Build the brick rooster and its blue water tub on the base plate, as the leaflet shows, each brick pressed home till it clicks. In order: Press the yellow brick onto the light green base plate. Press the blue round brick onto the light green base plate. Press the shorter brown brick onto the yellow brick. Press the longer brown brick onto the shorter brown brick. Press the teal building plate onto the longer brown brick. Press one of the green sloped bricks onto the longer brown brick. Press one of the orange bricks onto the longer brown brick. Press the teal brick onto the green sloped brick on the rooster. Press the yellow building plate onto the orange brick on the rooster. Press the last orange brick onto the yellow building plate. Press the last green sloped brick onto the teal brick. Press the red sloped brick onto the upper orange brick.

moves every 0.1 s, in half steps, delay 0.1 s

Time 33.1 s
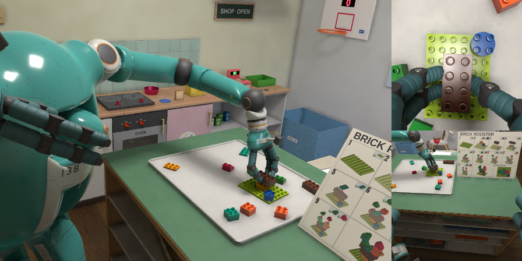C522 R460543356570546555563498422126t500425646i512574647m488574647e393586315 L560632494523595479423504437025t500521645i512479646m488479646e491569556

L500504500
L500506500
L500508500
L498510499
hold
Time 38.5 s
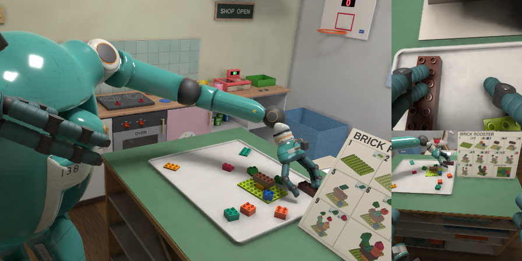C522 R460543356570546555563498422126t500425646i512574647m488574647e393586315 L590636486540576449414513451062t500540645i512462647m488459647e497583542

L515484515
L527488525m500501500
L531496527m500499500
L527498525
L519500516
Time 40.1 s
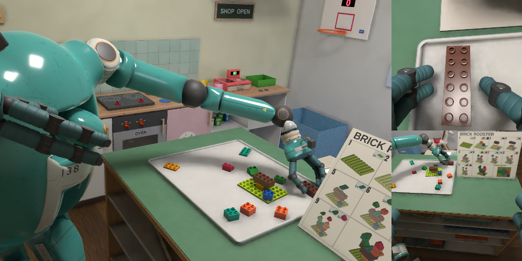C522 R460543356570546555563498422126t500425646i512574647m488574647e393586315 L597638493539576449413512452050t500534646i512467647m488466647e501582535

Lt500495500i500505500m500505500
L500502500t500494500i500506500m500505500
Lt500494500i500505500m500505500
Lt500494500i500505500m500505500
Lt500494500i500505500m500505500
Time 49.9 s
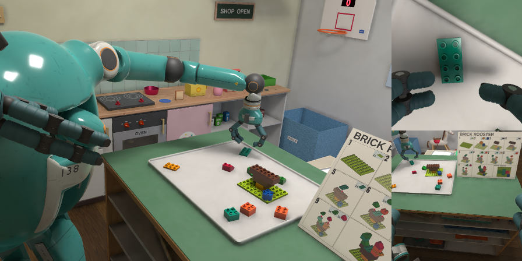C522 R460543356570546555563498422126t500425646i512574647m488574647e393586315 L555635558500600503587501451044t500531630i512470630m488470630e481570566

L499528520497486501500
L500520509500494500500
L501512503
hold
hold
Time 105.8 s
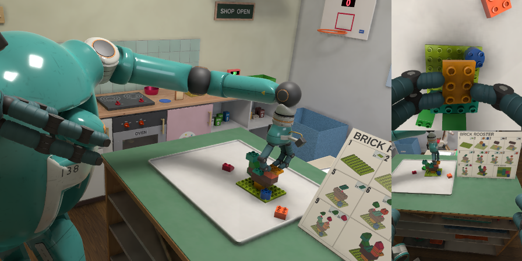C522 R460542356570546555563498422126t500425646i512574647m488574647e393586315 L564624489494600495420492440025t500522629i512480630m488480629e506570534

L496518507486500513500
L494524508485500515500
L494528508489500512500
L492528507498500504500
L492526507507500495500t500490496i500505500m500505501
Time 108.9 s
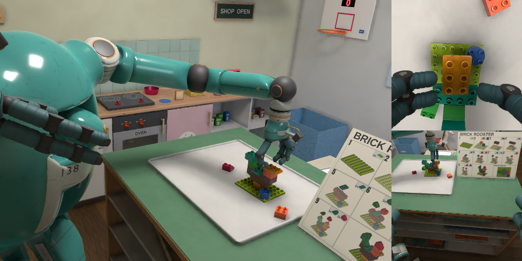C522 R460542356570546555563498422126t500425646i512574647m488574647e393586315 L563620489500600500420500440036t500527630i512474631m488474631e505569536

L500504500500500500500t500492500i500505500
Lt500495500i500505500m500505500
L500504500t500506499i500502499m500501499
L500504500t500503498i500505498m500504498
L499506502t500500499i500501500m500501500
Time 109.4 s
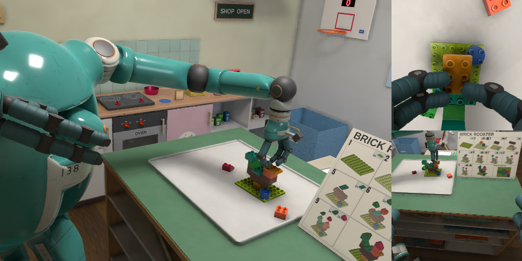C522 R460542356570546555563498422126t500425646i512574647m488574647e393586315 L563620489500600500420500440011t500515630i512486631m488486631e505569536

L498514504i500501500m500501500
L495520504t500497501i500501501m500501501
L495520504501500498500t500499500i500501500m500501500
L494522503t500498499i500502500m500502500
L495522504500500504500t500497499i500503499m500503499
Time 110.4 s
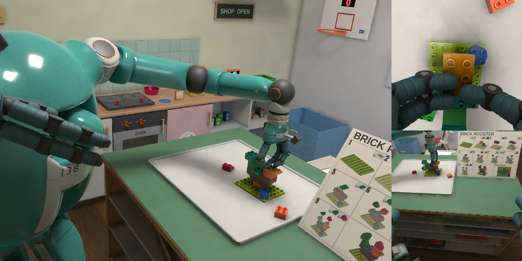C522 R460543356570546555563498422126t500425646i512574647m488574647e393586315 L562623490500600499420499439002t500511627i512492628m488492627e504570537

Lt500499501i500500501m500500501
L501500498i500498501
Lt500502503i500495503m500496503
L500500500t500503503i500494503m500495503
Li500495503m500494503
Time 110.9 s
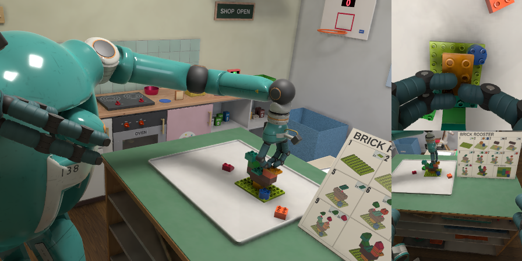C522 R460542356570546555563498422126t500425646i512574647m488574647e393586315 L562622490500600500420500439001t500510628i512492629m488492629e504570537

Li500496503m500495503
L500500500t500502501i500497502
Lt500502501
Lt500501500
Lt500499500i500499501m500499501
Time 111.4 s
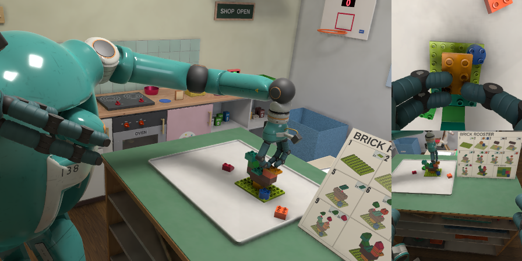C522 R460542356570546555563498422126t500425646i512574647m488574647e393586315 L562622489500600500420500439008t500513630i512487631m488487631e504570537

hold
Lt500501500i500498501m500497501
L502494501t500511500i500488500m500487500
L502480501t500519500i500478499m500478499
L500474500t500518501
L498480499i500490499m500490499
R500500500 L500488500t500505500m500498500
Li500501500
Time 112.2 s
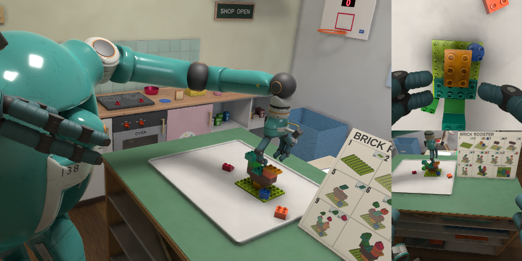C522 R460542356570546555563498422126t500425646i512574647m488574647e393586315 L562617490500600500421500439047t500531631i512467631m488467631e505568537

hold
Lt500500499
hold
Lt500502503i500497503m500497503
Lt500508509i500487511m500487511
Lt500528517i500471516m500472516
Lt500535513i500464512m500465512
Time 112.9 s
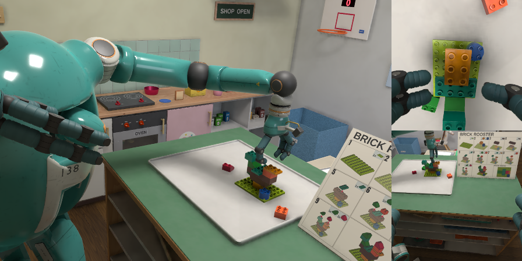C522 R460542356570546555563498422126t500425646i512574647m488574647e393586315 L562617490500600500420500439055t500536633i512464635m488464635e505567537

Li500476506m500476506
Lt500516499
Lt500508498i500495499m500494499
Lt500504499
Lt500499500i500500499m500500499
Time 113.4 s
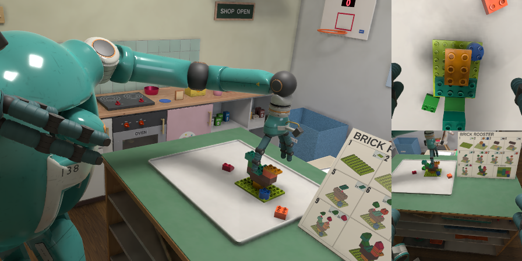C522 R460542356570546555563498422126t500425646i512574647m488574647e393586315 L562617490500600500420500439126t500573646i512429647m488429647e505567537

L500498491497498496500t500486500i500510500m500510500
L501492480493494492500t500487500i500512500m500512500
L501488471490488488500t500489500i500511500m500511500
L501488467487484486500t500494500i500511500m500511500
L503492463486484484500t500495500i500511500m500511500
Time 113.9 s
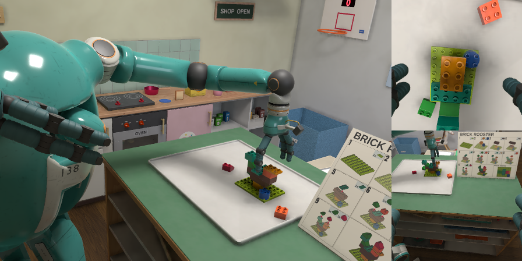C522 R460542356570546555563498422126t500425646i512574647m488574647e393586315 L562615486505600496423501436105t500561646i512439647m488439647e504568538

L503494463487484482500t500495500i500511500m500511500
L502498461487484482500t500494500i500511500m500511500
L501500462488484480500t500493500i500511500m500511500
L503504463488484480500t500492500i500504500m500504500
L503510463488482480500t500492500i500505500m500505500
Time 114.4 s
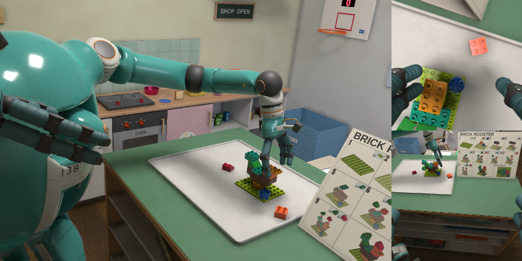C522 R460542356570546555563498422126t500425646i512574647m488574647e393586315 L564614475523596486435505424080t500553646i512455647m488455647e502571540

L503516463490482481500t500491500i500504500m500504500
L502520465492484480500t500503500i500501500m500501500
L500522469492484480500t500499499i500504499m500504499
L499526470492484480500t500496500i500501500m500501500
L500534473494484481500t500496500i500501500m500501500
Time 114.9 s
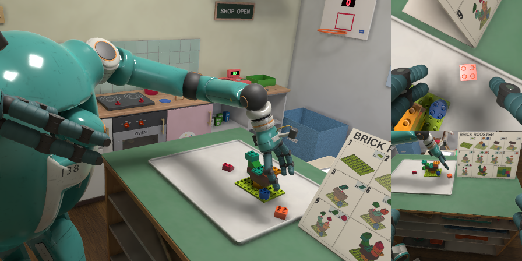C522 R460542356570546555563498422126t500425646i512574647m488574647e393586315 L565618466543589483449508414070t500547646i512460647m488460647e501577539

L502542479495488484500t500495500
L501550485497492489500t500498500i500503500m500503500
L501552494t500499500i500501500m500501500
L500544500t500499500i500499500
L500528500i500499500m500499500
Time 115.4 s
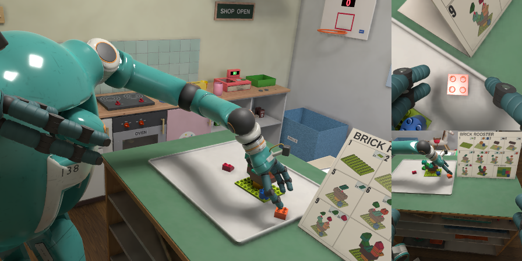C522 R460542356570546555563498422126t500425646i512574647m488574647e393586315 L565630461555582485459511410062t500541646i512462647m488462647e499586536

L500514500
hold
hold
L499512502t500498500i500502500m500502500
L501524503499502502500t500495500i500505500m500505500
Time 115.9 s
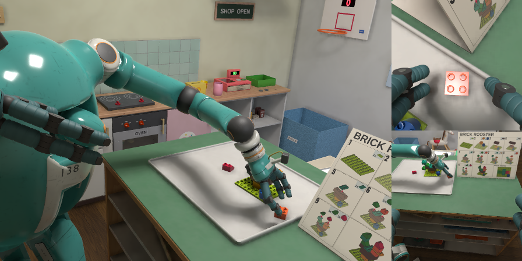C522 R460542356570546555563498422126t500425646i512574647m488574647e393586315 L565633461555582484459511410062t500540646i512461647m488461647e498588536

L501528503
L500524500t500495500i500505500m500505500
L500518500t500495500i500505500m500505500
L500510500t500495500i500505500m500505500
L498504499t500495500i500505500m500505500
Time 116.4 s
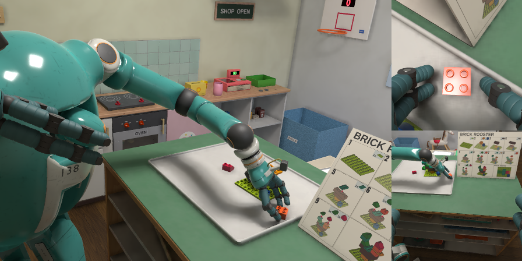C522 R460542356570546555563498422126t500425646i512574647m488574647e393586315 L566639461554583484458510410050t500534646i512467647m488467647e497590536

L498502499t500494500i500505500m500505500
Lt500494500i500505500m500505500
Lt500494500i500505500m500505500
Lt500494500i500505500m500505500
Lt500494500i500505500m500506500
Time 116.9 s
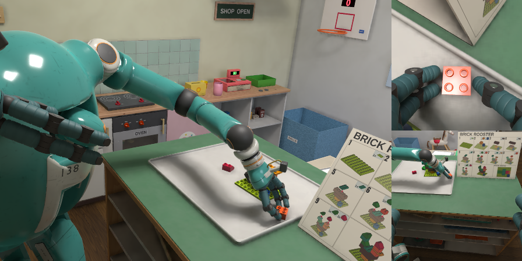C522 R460542356570546555563498422126t500425646i512574647m488574647e393586315 L565640461554582484458510410034t500526646i512474647m488474647e497590536

Lt500494500i500505500m500506500
Lt500499500i500501500m500506500
L500500500t500492497i500506498m500506498
L500490500t500481492i500515495m500514495
L500474500t500471486i500522491m500522491
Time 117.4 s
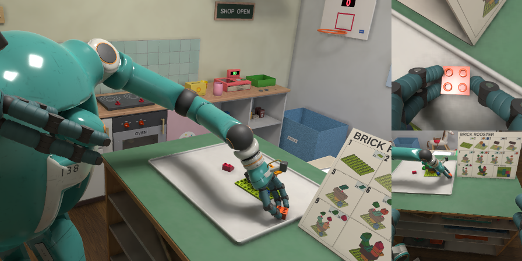C522 R460542356570546555563498422126t500425646i512574647m488574647e393586315 L565640461554582484458510410027t500522646i512477647m488477647e497590536

L502452501t500477489i500517493m500518493e508484502
L500436504502502501500t500480491i500515495m500517494e508476506
L498422517501514498500
L497414537501526498500t500480492
L491426565501536498500t500479491i500516494m500518493
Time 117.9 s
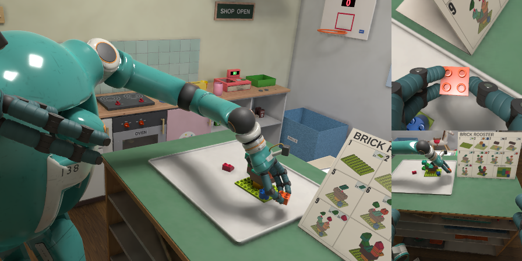C522 R460542356570546555563498422126t500425646i512574647m488574647e393586315 L565626463554582482454511412024t500520645i512479646m488478647e498584539

L489440582499542497500t500480492i500515495m500517494
L488466584499542497500t500478490i500518494m500519493
L491484579501536498500t500479491i500517494
L494500564501526498500t500480492i500515495m500517494
L495506549498518499500
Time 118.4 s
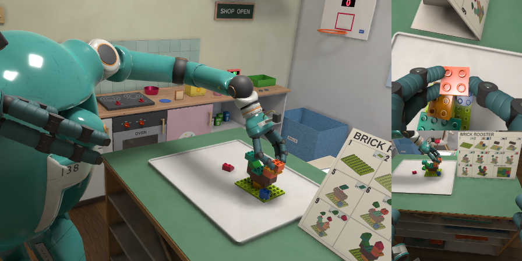C522 R460542356570546555563498423126t500425646i512574647m488574647e393586315 L562613482546581464427512433024t500520645i512479646m488478647e488568561

L495512531500510500500
L498510517
L499508506
hold
hold
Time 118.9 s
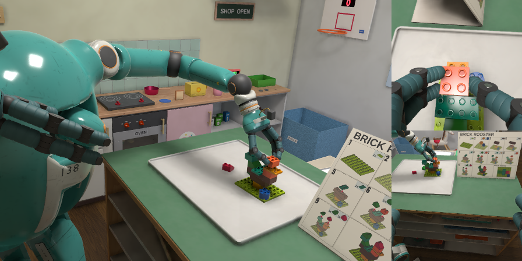C522 R460542356570546555563498422126t500425646i512574647m488574647e393586315 L561615490543581460421513440024t500520645i512479646m488478647e483565566

L499506502497498496500
L499510502496498491500
L499508502
L500502500497500496500
L501502498
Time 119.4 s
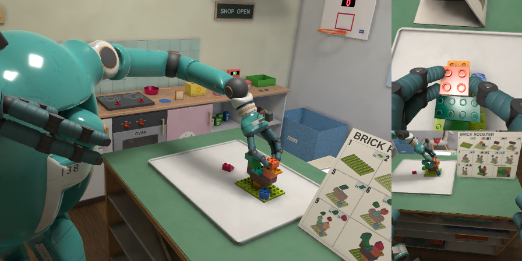C522 R460542356570546555563498422126t500425646i512574647m488574647e393586315 L561616490547579460422515439024t500520645i512479646m488478647e481565567

L500504500500500500500
L500504500
L500504500
L500506500
L499506502
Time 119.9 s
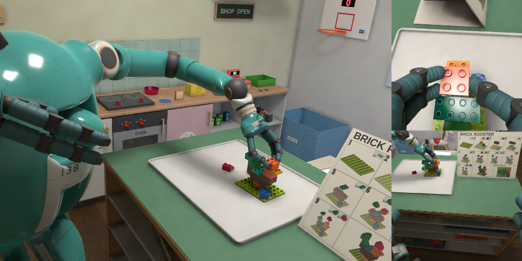C522 R460542356570546555563498422126t500425646i512574647m488574647e393586315 L561617490547578459422515439024t500520645i512479646m488478647e481566567

Lt500479491i500516494m500519493
Lt500476489i500519493m500521492
Lt500474488i500521492m500523491
Lt500472486i500522491m500524490
L499506502
L497512501
L496518503501500503500
L495520504501500507500
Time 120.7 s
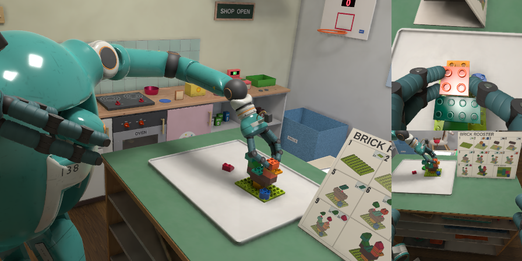C522 R460542356570546555563498422126t500425646i512574647m488574647e393586315 L561617490548578459423515439024t500519645i512479646m488478646e481566567

L495524504
L494520503504500502500
L494520503506500497500
L495514504
L496510503500500504500t500474487
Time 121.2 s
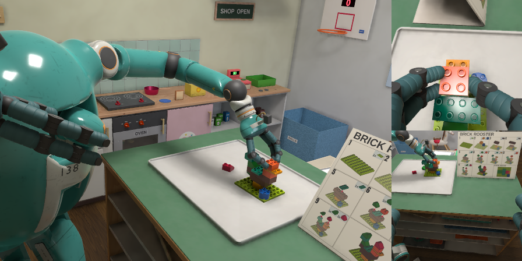C522 R460543355570546555563498422126t500425646i512574647m488574647e392586315 L561618490548578460423516439023t500519644i512479646m488477646e481566567

L499506502
L499502502500500504500
L499502502
hold
hold
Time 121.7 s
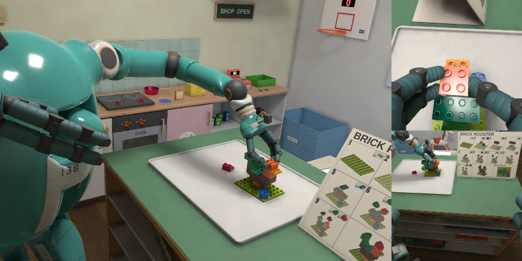C522 R460542356570546555563498422126t500425646i512574647m488574647e393586315 L561618490547579459422515439023t500519644i512479646m488477646e481566567

Lt500486495i500512497m500513496
L500500500t500501500i500501500m500501500
Lt500501500i500499500m500499500
L500496500t500502500i500497500m500497500
L500484500t500503500i500496500m500496500
L500470504t500509500i500492500m500492500
L497462523504502505500t500517500i500485500m500486500
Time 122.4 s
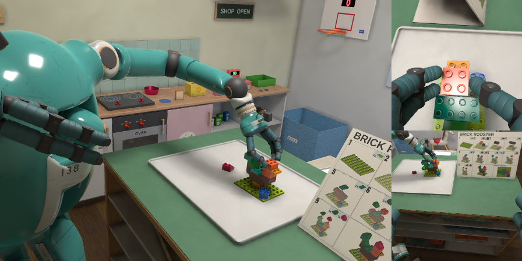C522 R460542356570546555563498422126t500425646i512574647m488574647e393586315 L561615491546579460422514439032t500523645i512475646m488473647e481565567

L494464546511506510500m500489499
L491480579521514520500t500510500m500493499
L488502602532520530500m500497500
L487528599536520534500
L489552587539520534500
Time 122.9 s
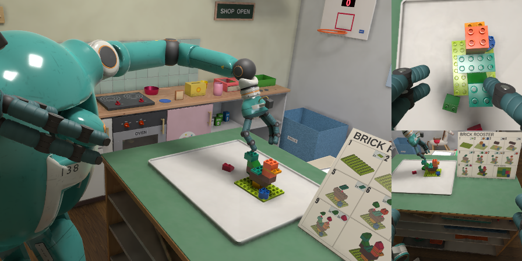C522 R460542356570546555563498422126t500425646i512574647m488574647e393586315 L558611510528592471414510450061t500540645i512462646m488461646e480555569

L495572554538518526500
L499582524535516520500
L500576504528512516500
L500558500520508510500
L500540500512504504500
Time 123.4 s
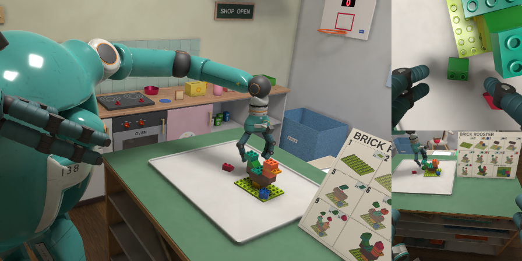C522 R460542356570546555563498422126t500425646i512574647m488574647e393586315 L556630520504600497406503465062t500540645i512461646m488461647e489563561

L499526502
L500512500502500501500
L500504500
hold
hold
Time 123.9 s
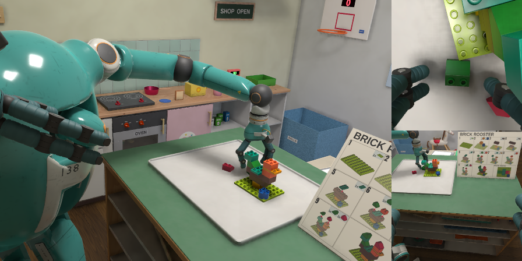C522 R460542356570546555563498422126t500425646i512574647m488574647e393586315 L556634520503600501406503467062t500540645i512461646m488461647e491566558

L499512502t500496500i500504500m500504500
L499522502t500495500i500505500m500505500
L499526502m500505500
L500522500t500495500i500505500m500505500
L498518499t500496500i500505500m500505500
L500512500t500495500i500505500m500505500
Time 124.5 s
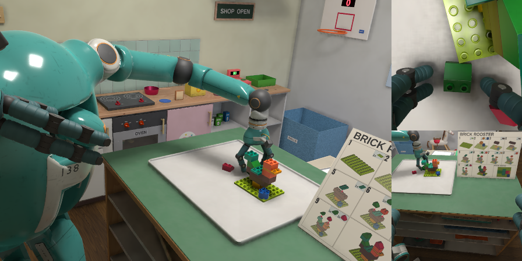C522 R460542356570546555563498422126t500425646i512574647m488574647e393586315 L556639521503600501406503466052t500535645i512466646m488466647e490569557

Lt500496500i500505500m500505500
Lt500496500i500505500m500505500
Lt500496500i500505500m500505500
Lt500496500i500504500m500505500
Lt500496500i500504500m500505500
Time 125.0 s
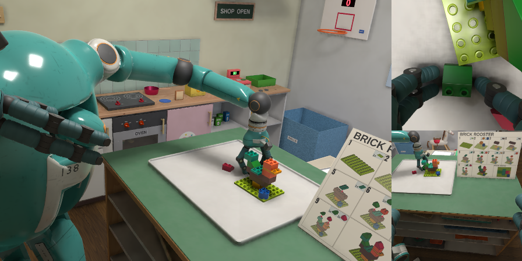C522 R460542356570546555563498422126t500425646i512574647m488574647e393586315 L556641521503600501406503467038t500529645i512473646m488473647e490569557

Lt500496500i500504500m500505500
Lt500496500i500504500m500505500
Lt500496500i500504500m500505500
L500498500t500499500i500501500m500501500
L500484500t500489497i500508498m500509497
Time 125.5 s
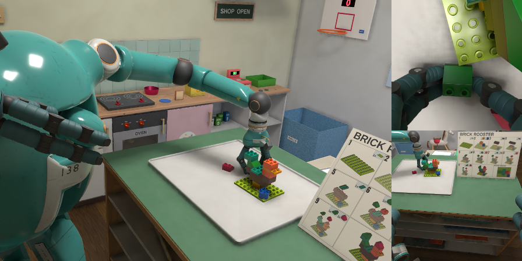C522 R460542356570546555563498422126t500425646i512574647m488574647e393586315 L556641521503600501406503467029t500524646i512478647m488478647e490569557

L500470500501498498500t500478491i500516494m500517493
L498462499501486498500t500471486i500522491m500523490
L498466499500468500500
L500470500497452501500t500472487i500522492m500523491
L500476500497444501500i500522491
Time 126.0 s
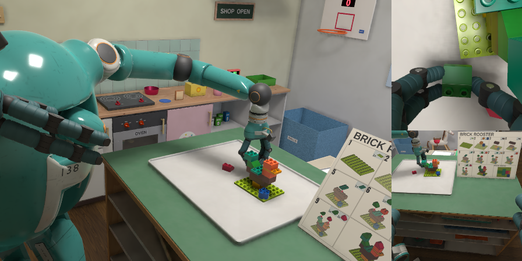C522 R460542356570546555563498422126t500425646i512574647m488574647e393586315 L556633521504600502413504452025t500522645i512479646m488480646e490566558

L500478500499440502500
L501478498500440500500
L501478498500440500500
L498478499500438500500
L498480499500438500500
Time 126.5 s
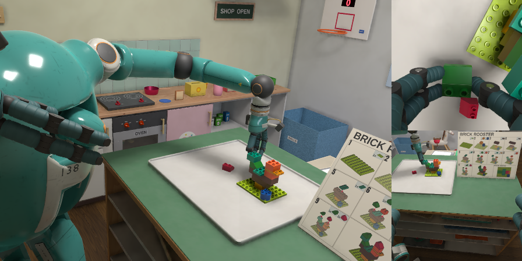C522 R460542356570546555563498422126t500425646i512574647m488574647e393586315 L556626520502600502452503412025t500522645i512479646m488480646e491564558

L500480500498438499500
L500478500498438499500
L501478498500438500500
L501480498499438502500
L500480500498438499500
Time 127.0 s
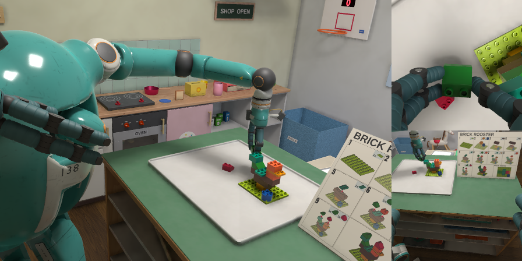C522 R460542356570546555563498422126t500425646i512574647m488574647e393586315 L556621520501600503508503400025t500522645i512479646m488480646e491562558

L498478499498438499500
L498478499500438500500
L499480497500440500500
L498480495500440500500e505504496
L497480492500438500500
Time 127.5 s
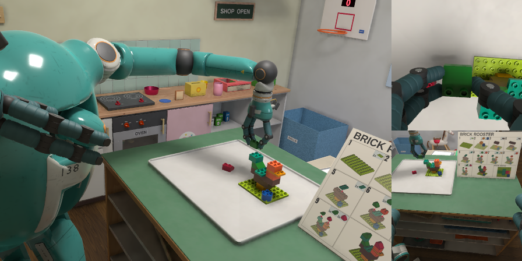C522 R460542356570546555563498422126t500425646i512574647m488574647e393586315 L555615520500600503561502421025t500522645i512479646m488480646e492561558

L497484489500438500500
L496484487500438500500
L495488484500438500500
L496490482500438500500
L494492481500440500500
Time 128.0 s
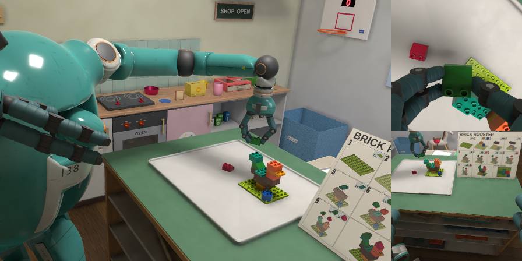C522 R460542356570546555563498422126t500425646i512574647m488574647e393586315 L554611516499600502595502467025t500522645i512479646m488480646e493561556

L492496480500440500500
L492498480500438500500
L494500481500438500500
L494500481500438500500
L494500481500444500500
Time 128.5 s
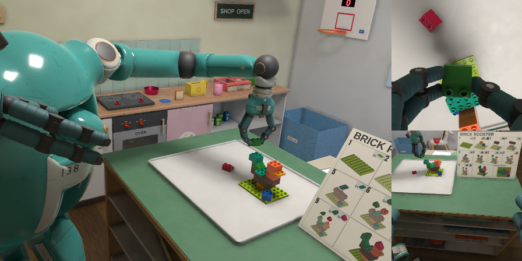C522 R460542356570546555563498422126t500425646i512574647m488574647e393586315 L552610511498600502597501524025t500522645i512479646m488480646e494562555

L494500481500452500500
L494504481500460500500
L494508481500470500500
L494510486500482500500
L497510489500492500500
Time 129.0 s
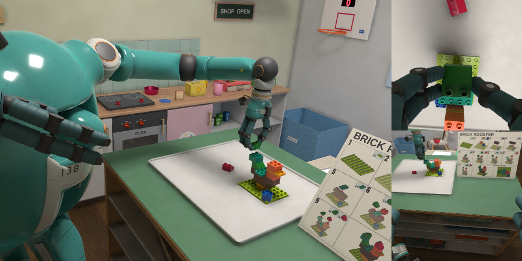C522 R460542356570546555563498422126t500425646i512574647m488574647e393586315 L551611506498600501581501558025t500522645i512479646m488480646e496564553

L499508493
L499504497
hold
hold
L509502496497504501500
L518506491497510501500
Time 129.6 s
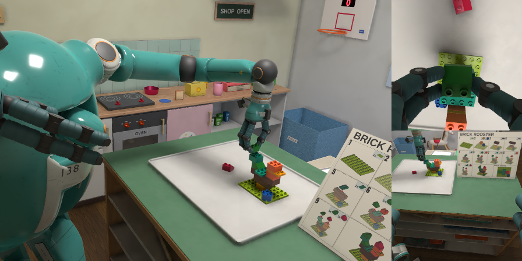C522 R460542356570546555563498422126t500425646i512574647m488574647e393586315 L550612505498600501580501560025t500522645i512479646m488480646e496565552

L518506491497510501500
L513502493499506502500
L506500497500504500500
hold
hold
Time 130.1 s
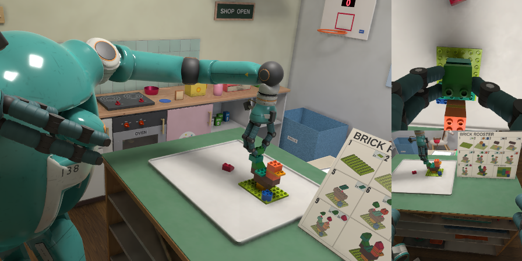C522 R460542356570546555563498422126t500425646i512574647m488574647e393586315 L554613503497600500584503554025t500522645i512479646m488480646e498566549

hold
L500502500499500502500
L500504500
L500504500
L500504500
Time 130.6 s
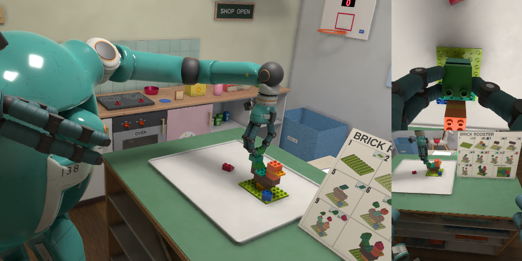C522 R460542356570546555563498422126t500425646i512574647m488574647e393586315 L554614503496600499584504554025t500522645i512479646m488480646e498566549

L500506500
L500506500
L500504500
L500504500
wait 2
L499508497502500492500
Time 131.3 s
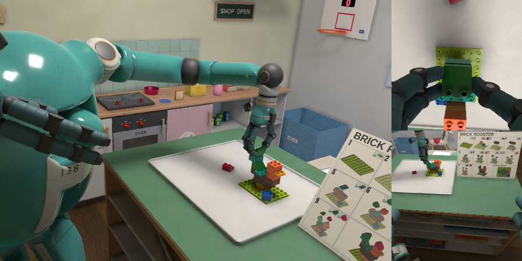C522 R460542356570546555563498422126t500425646i512574647m488574647e393586315 L554614503496600499584503554025t500522645i512479646m488480646e498567549

L499510497501500485500
L501510498490502502500
L504510500483502520500
L501510498495500506500
L497510496510500485500
